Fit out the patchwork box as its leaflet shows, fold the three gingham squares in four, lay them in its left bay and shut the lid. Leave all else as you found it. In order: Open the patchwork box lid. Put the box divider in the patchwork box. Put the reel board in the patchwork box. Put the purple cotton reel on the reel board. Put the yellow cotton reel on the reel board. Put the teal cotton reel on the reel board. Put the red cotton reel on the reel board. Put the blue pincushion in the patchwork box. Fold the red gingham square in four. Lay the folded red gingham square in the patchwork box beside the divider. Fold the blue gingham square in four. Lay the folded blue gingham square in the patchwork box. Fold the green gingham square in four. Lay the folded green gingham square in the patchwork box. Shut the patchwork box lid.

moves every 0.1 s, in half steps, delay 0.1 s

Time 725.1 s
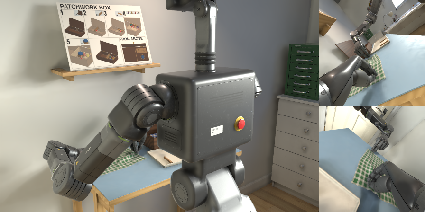C515 R475642574489599491420486442000t515544624i524553625m506551626r490541560l479541554e572585578 L436644534537589529430546446000t515455623i524449626m506450625r490457556l478458551e437610443

R503506500 L493498513t501495498i499504498m500503498r500499498l500499498
R501504501 L493498516t500500499i500502499m500501500r500500499l501500500
R501504501 L493498513r500501502l501501502
R501504499 L495498509r500502504l501502504
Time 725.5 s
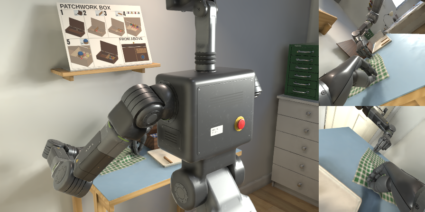C515 R475644574489599491420486442000t515544624i524553625m506551626r490541560l479541554e571586577 L434644536537588529430547446000t515456623i524449625m506450625r490456555l478458550e436609447

R503506497 L499504504m500501499r500501504
R501506499 L501510501l501501502
R501504499 L503510500
R501502499t500507498i499497499m500496498r500500501l500499501 L501506499
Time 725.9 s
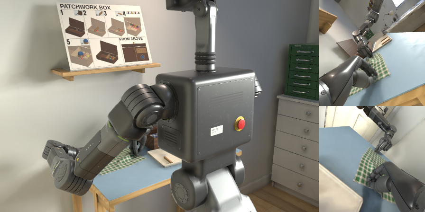C515 R475646574488599491420486442000t515544624i524553625m506551626r490541560l479541554e571587577 L433645538537588529430547446000t515457623i525449625m506450625r490458559l479460554e436609449

Rt501513495i498494497m500493496r499500500l500499500 Lr500501501l500500501
Rt501517493i498492497m500491495r500501498l500500498 L500500500t500495499i499503499m500502499
R501502499 Lt501489496i498506497m500505497
Rr500501497 Lt501485495i497508497m500508496r500499498l500499498
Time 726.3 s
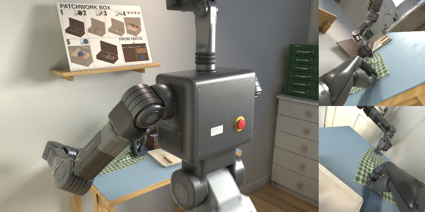C515 R475646574488599491420486442000t516546624i524553625m507550625r490542559l478540554e571587577 L433646538537588529430547446000t515456623i525449625m506450625r490459560l478460555e436609449

Rm498492496l500501498 Lr500499497
Rr499501498 Lt501486495i497508497
R503502497 L503498497r500499498l500499498
R504502496r500501499l500501499 L504498496r500499498
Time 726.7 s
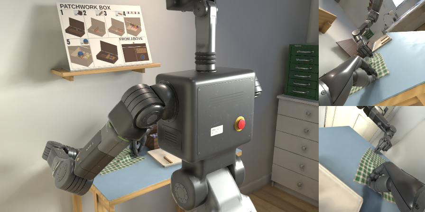C515 R475646574488599491420486442000t516546624i524553625m507550625r490543557l478541551e571587577 L433646538537589529430547446000t516454623i524449626m507450625r490458558l478459553e436609449

R505502491 L504500493499500501500i497509496m498508496
R508502488 L505500489497500503500
R511502483 L508498486
R512504481e514496502 L511498483
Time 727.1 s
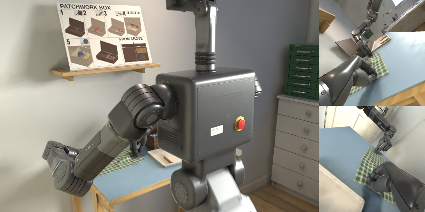C515 R475646572488599491420485442000t516546624i524553625m507550625r490543556l478542551e572587577 L434646536536589528430545445000t515454623i524449625m506451625r490457556l478458551e436609447

R513502477500502500500 L511498480
R516502474499502501500 L509498476
R516504471499502501500 L510498474
R517504470499502501500 L513498471e509508473
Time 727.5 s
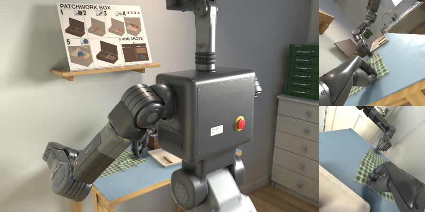C515 R477646568487599491419485443000t516546624i524553625m507550625r490543556l478542551e575587577 L436646532535589528429545445000t515454623i524449625m505451625r490457556l478458551e437610442

R519504465499502501500 L513498471
R520504467499502501500 L513500471
R517504467499502501500 L512498470499500501500
R517504467499502501500 L512498470
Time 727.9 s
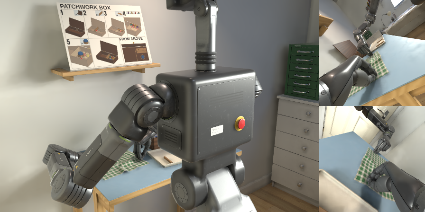C515 R480646561486599491419483444000t516546624i524553625m507550625r490543556l478542551e580588577 L438646526535589528429545445000t515454623i524449625m505451625r490457556l478458551e438611436

R519504465497502503500 L513498471
R519504465 L515498470
R517504467499502501500t501515494 L513498471
R519504465497502500500 L513498471
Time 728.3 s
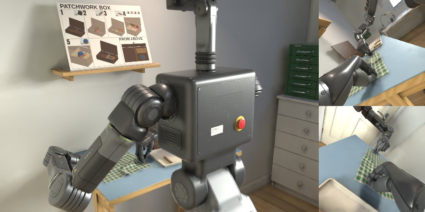C515 R483646555484598490418481446000t516546624i524553625m507550625r490543556l478542551e584588577 L440646520535590527429544445000t515454623i524449625m505451625r490457556l478458551e439611429

R519502465497502500500 L515498473
R517502467499502501500e518498501 L513498471
R517504467499502501500e517498499 L513498471499500501500
R519504468499502501500e517500499 L513500471
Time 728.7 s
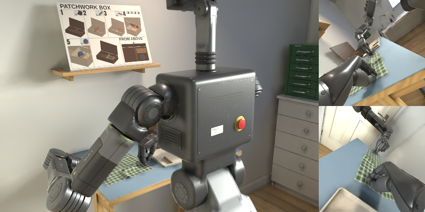C515 R486646548482598489417479447000t516547624i524553625m507550625r490543556l478542551e588589576 L443646513535590527429544445000t515454623i524449625m505451625r490457556l478458551e440611422

R519504468499502501500 L515498473
R519504468499502501500 L515498473
R520504467 L515498473
R520504467499500501500 L515500473499500501500
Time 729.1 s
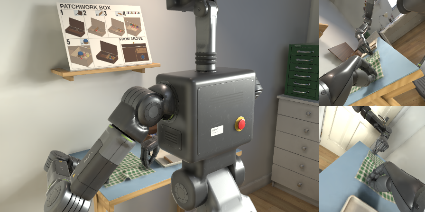C515 R489646542481598489417478449000t516547624i524553626m507550625r490543556l478542551e591589576 L446646508534590527429543445000t515454623i524449625m505451625r490457556l478458551e441610416

R519504468499500501500 L515500473
R519504468499502501500 L515498473e512496473
R519504468 L515498473
R519504468497500500500 L515498473
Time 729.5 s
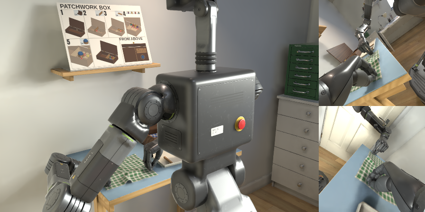C515 R493646535479597488417476450000t516547624i524553626m507550625r490543556l478542551e594590575 L449646502533591526429542444000t515454623i524449625m505451625r490457556l478458551e443608409

R519504468497500500500 L515500473
R519504468499500501500 L516500474499500501500
R519504468499502501500 L515498473
R519504468499502501500 L515498473
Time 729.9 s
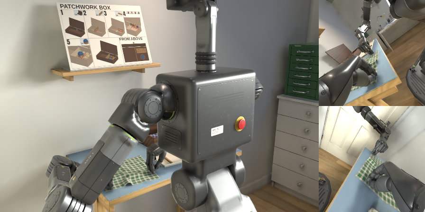C515 R496646529478597487417475450000t516547624i524553626m507550625r490543556l478542551e597592573 L452646496533591526428542444000t515454623i524449625m505451625r490457556l478458551e445606403

R519504468 L516498474
R519504471499500501500 L515500475
R518502475 L513500477499500501500
R515502478 L512498478
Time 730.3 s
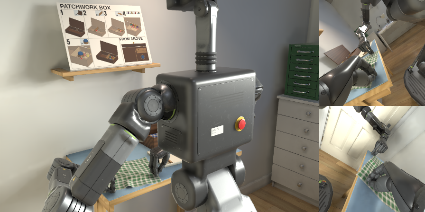C515 R500646522477596487417473451000t516547624i524553626m507550625r490543556l478542551e600595571 L455646490532591526428541444000t515454623i524449625m505451625r490457556l478458551e447604397

R513504480499502501500 L511498483t501493497i498506498m500504498r499499498l500499499
R511504483 L509498487t500501500i500502500m501500500
R509504487 L507500490m500500499r500500501l501501501
R507504490 L504500493m500500499r500502504l501502503
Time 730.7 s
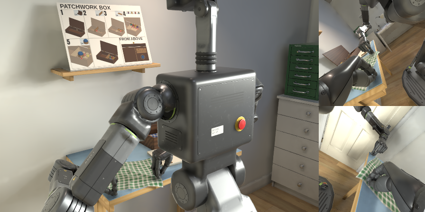C515 R502646518476596486417472452000t516547624i524553626m507550625r490543556l478542551e603597569 L457646486532591525428541444000t516455624i524448626m506450625r490456555l478457550e448601393

R505504494 L503500494t500500499i499502499m499500500r500502505l501502504
R504504496 L503500497t500499499i499502499m500501500r500501504l501501503
Lm500501500e504504501
hold
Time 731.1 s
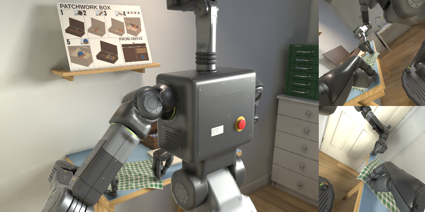C515 R502646517476596486417472452000t516547624i524553626m507550625r490543556l478542551e604597568 L458646485532591525428541444000t515456623i524450625m505450625r490459560l479460554e449601391

hold
Lt500499499
hold
Li501499500
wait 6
Lt500499499
hold
Li501498500
hold
Lt499499500
hold
hold
hold
L500494503
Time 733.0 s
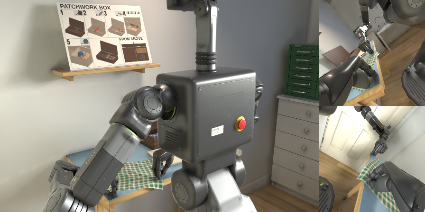C515 R503646517476596486417472452000t516547624i524553626m507550625r490543556l478542551e604597568 L458646485532591525428541444000t515458623i525451625m505450625r490458561l479460555e450601392

L499488504
L497480509500502500500
L498478514499502501500
L498484523499506501500
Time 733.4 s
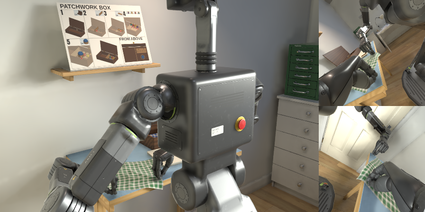C515 R503646517476596486417472452000t516547624i524553626m507550625r490543556l478542551e604597568 L458643486532591525428541444000t515458623i525451625m505450625r490458561l479460555e449601392

L495492528497510503500
L494496536497512503500
L494498541499512504500
L494498544499512504500
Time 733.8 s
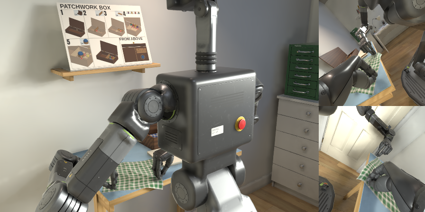C515 R502646517476596486417472452000t516547624i524553626m507550625r490543556l478542551e604597568 L457642492532592521423538449000t515458623i525451625m505450625r490458561l479460555e444602398

L493498546497512503500
L492498544497512503500
L493498543499512504500
L493502537497512506500
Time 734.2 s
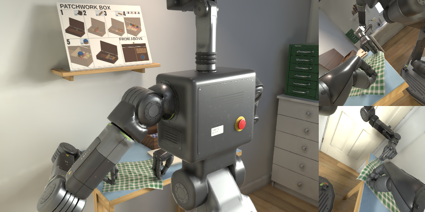C515 R503646517476596486417472452000t516547623i524553626m507550625r490543556l478542551e604597568 L455642500531593517418536455000t515458623i525451625m505450625r490458561l479460555e439606411

L493506531497512506500
L495506523497508506500
L498506514499504504500
L497508506
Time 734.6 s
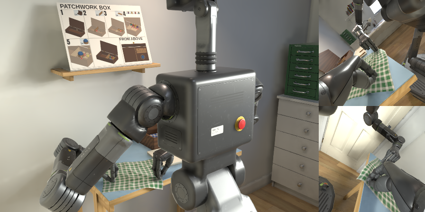C515 R503646517476596486417472452000t516547623i524553626m507550625r490543556l478542551e604597568 L454643507529595513413531461000t515458623i525451625m505450625r490458561l479460555e437607420

L499508501
L500506500
L501506501
L501508501
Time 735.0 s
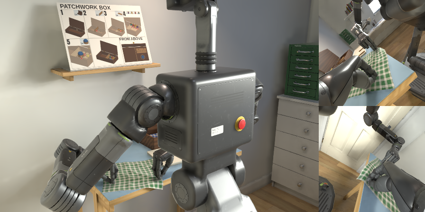C515 R503646517476596486417472452000t516547623i524553626m507550625r490543556l478542551e604597568 L453645507528595513413531461000t515458623i525451625m505450625r490458561l479460555e437608421

L501506501
L500502500i500498500
L500500500
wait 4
L499502501
hold
Lt499497499i501499500m499501500
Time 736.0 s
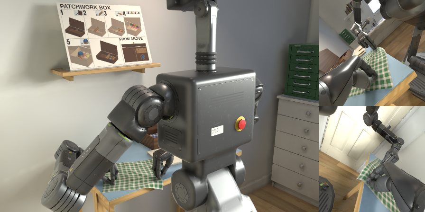C515 R503646517476596486417472452000t516547623i524553626m507550625r490543556l478542551e604597568 L453646507528595513413531461000t515457622i524451625m505450625r490458561l479460555e437608421

Lt500491496i500502499m499504498r500500499
Lt501487494i499504498m499506497r500500498l500499498
Lt500491496i500501499m500503498r500499497
Lt500500501i500497500m501499500l500499498
Lt501494499i499500500m501502499
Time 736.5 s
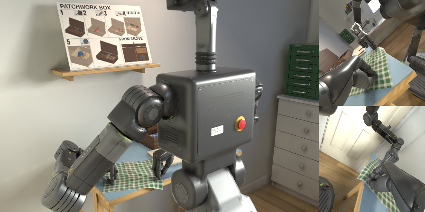C515 R503646517476596486417472452000t516547623i524553626m507550625r490543556l478542551e604597568 L453646507528595513413531461000t514456622i524453625m504452624r490458559l478459553e437608421

L501498499t502488496i498503498m501506497
R501502501500498500500 L501500493499498501500t502486494i498505497m500507496r500500499l500500499
R501502501500496500500 L502500489500494500500
R501502501500494500500 L504500484500492500500t502487495r500499498l500499499e510502474
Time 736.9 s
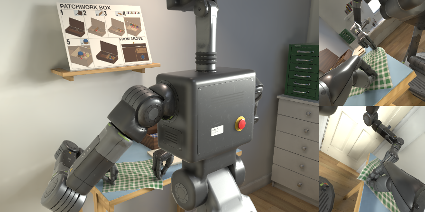C515 R503646517476596486417472452000t516547623i524553626m507550625r490543556l478542551e604597568 L453646506528595513413531461000t514455622i524452625m505451625r490458558l478459552e437608421

R501502501500494500500 L506498481500490500500t501495499i499501499m501503499r500499498l500499498
R501502501500494500500 L508498480500490500500t502490496i499503498m501505497l500499499
R501502501500494500500 L506500479500490500500t503486495i498505498m501507497
R501502501501494499500 L508500480500490500500i498505497m500507496
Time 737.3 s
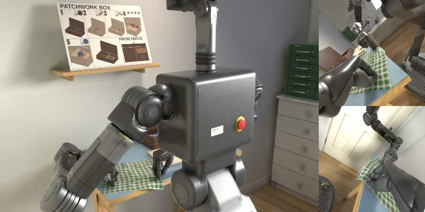C515 R503646517476596485419472448000t516547623i524553626m507550625r490543556l478542551e603596569 L454646503527595515416531455000t514456623i524452625m505450625r490457555l478458550e439607414

R501502501500494497500 L508500480500490500500i498506497
R501502501499492499500 L508500480499490499500t502486495i498506497m499508496
R501502501500492500500 L509500481499490499500
R501502501500494500500 L512500481500488500500t503486494
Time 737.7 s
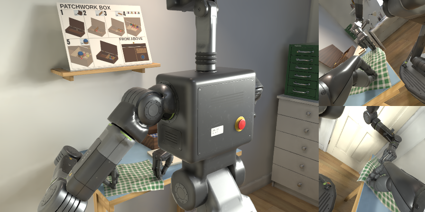C515 R503646517477596484422472445000t516547623i524553626m507550625r490543556l478542551e601594571 L456646498526595517420531449000t514454623i524452625m505450625r490457555l478458550e441606407

R501502501500494500500 L512500481500488500500t503486494
R503502500500494500500 L512500481500490500500m500508495
R501502499500492500500 L512500481500490500500
R501502499500492500500 L512500481500488500500
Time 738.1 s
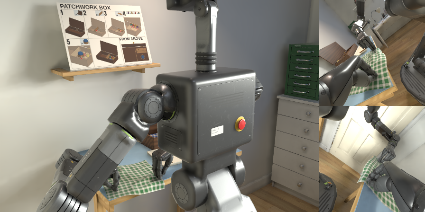C515 R503646517478596483424472441000t516547623i524553626m507550625r490543556l478542551e600593572 L458646495525595519424531443000t514454623i524452625m505450625r490457555l478458550e444603400

R503502500501494499500 L511500483500488500500
R503502500501494499500 L511498485500490500500m501508496
R503502500500494500500 L511500485500492500500
R503502500 L510500490500494500500
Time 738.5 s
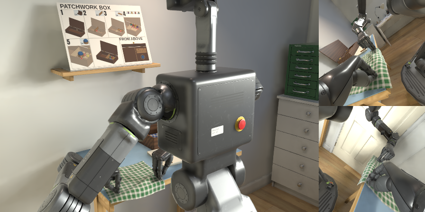C515 R503646516479596482427472437000t516547623i524553626m507550625r490543556l478542551e598592573 L460646490523595521429531436000t514454623i524452625m505451625r490457555l478458550e447600393

R503504500499498499500 L505500494t502485494
R503502500499498499500 L503500497500498500500i497507497
R501502501
Lm498509495
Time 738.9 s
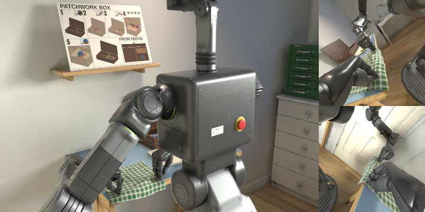C515 R503646516479596481428472436000t516547623i524553626m507550625r490543556l478542551e598591574 L462646489522595522431531434000t515454623i524452625m507450626r490457555l478458550e448599391

Li498507497
hold
hold
hold
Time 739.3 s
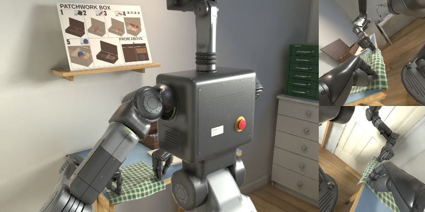C515 R503646516479596481429472436000t516547623i524553626m507550625r490543556l478542551e598591574 L462646488522595522431531434000t514454623i524453625m505451625r490457555l478458550e448599390

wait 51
R500502503
R499502504 L501500501500498500500
R497502506500498500500 L501500499500496500500
R496502507 L503500497500496500500
R496502510501498499500 L501500499500496500500
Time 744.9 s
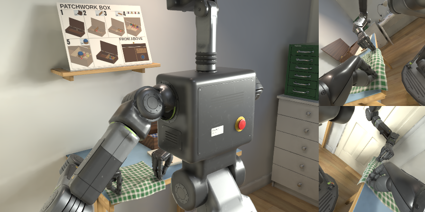C515 R503646516479596481429472435000t516547623i524553626m507550625r490543556l478542551e597591574 L462646488522595522433531433000t514453623i524453625m505451625r490457555l478458550e449599390

R496502510501496499500e490492507 L501500499501494499500
R495502509500496500500e492492506 L501500499
R496502507e494496503 L503500497499496499500
R496502507 L503500500500496500500
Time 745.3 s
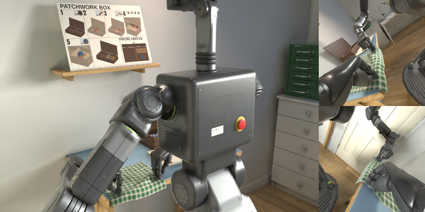C515 R502646518480596481430472434000t517547623i524554626m507550625r490543556l478542551e596590575 L462646487522595524435532431000t514453623i524453625m505451625r490457555l478458550e450598388

R497502506500498500500 L503500500
L501500501500498500500
hold
hold
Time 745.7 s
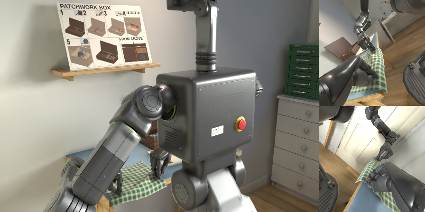C515 R502646518480596480431472433000t517547623i524554626m507550625r490543556l478542551e595590575 L462646487521595524436532430000t514453623i524453625m505451625r490457555l478458550e451598387

hold
L500498500
R502498504 L500496500
R502492504 L500492503
R503486503 L500488503
R504482501 L500482500
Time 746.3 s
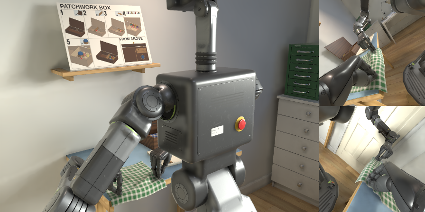C515 R502646518480596481431472433000t516547624i524553626m507550625r490543556l478542551e595589575 L462646487521595524437532430000t514453623i524453625m505451625r490457555l478458550e451598387

R504480501t500513494 L500480497i498504498r499500500
R504484501500504503500t500504497i499499498m500501498r500499502l500499501 L500482497t502496498i500496501m501501498r500501502l500501501
R504490498499508504500t499485501i500512500m500516501r500496504l501498505 L500488494501498499500t501515501i502482503m501484501r500502506l501502505
R507496496496512507500t498471502i501518501m500526502r500498508l501497506 L500494492505496494500t501525502i501474501m501472502r500502509l501503508
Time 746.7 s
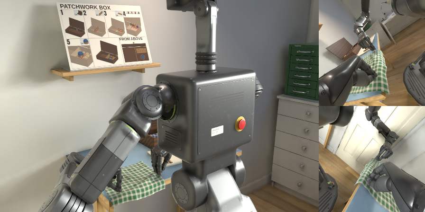C515 R502642518479596481431472434000t516546623i524554625m507550625r490543556l478542551e597588576 L462642486521595524436532430000t514454623i524452625m505450625r490457556l478458551e450596386

R510498493495516511500t499473502i500518501m500519501r500499507l501498507 L498496490510492493500t501525502i502477500m501477501r500502507
R511500494495518511500t499482500i499513500m499513500 L498500487512490493500t500518501i499485498m501487499r500501505
R511498491495520511500r500500502l500500502 L499500483512488493500i499493498r500500502l500500502
R511500491495520511500r500500502l500500501 L499502480511488491500m500499499
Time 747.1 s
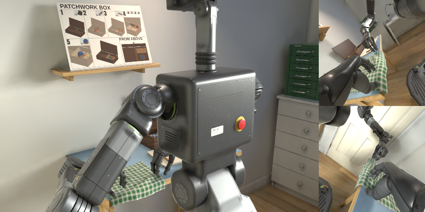C515 R504642517471594481426465443038t515520625i524573626m507573626r490540565l479539559e604590573 L462641484524592531442539429038t515478625i525427626m506425626r490460565l478461558e456596382

R512500490495520511500t500499500r500500501 L498500479511488491500
R511500491495518511500 L498500479512490493500t500501499i500499500
R510500490493518513500 L498500479512490493500
R510502490495520511500 L498502479510490493500l501500500
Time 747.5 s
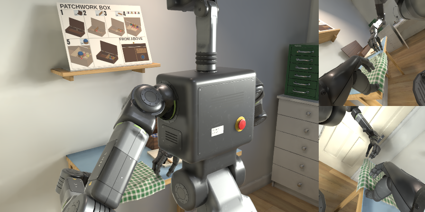C515 R506641515460590482422457455044t515517625i523576626m506576626r490540566l478539559e613595565 L462641480526587542451549428043t515482625i524424625m506424625r490459566l478461559e467596377

R511502488495520511500 L499502480510488493500
R511500488495520511500 L501502482511488491500
R510500490496520513500 L499502483512488493500
R510500490496520513500 L500500486512490493500
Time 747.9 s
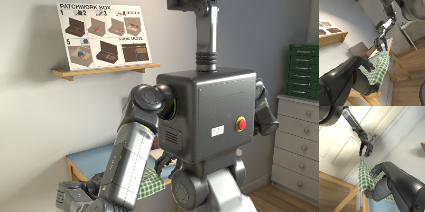C515 R508642512451586485420448468044t515517625i523576626m506576626r490540566l478539559e623602553 L462641475527582551460558429044t515483624i524424625m506424625r490459566l479461559e477597374

R510502490495520511500 L501500487512490493500
R508502491495518511500 L503502491512490493500
R508502491495518511500 L503502494512490493500
R507500493495520511500 L503504497514492494500
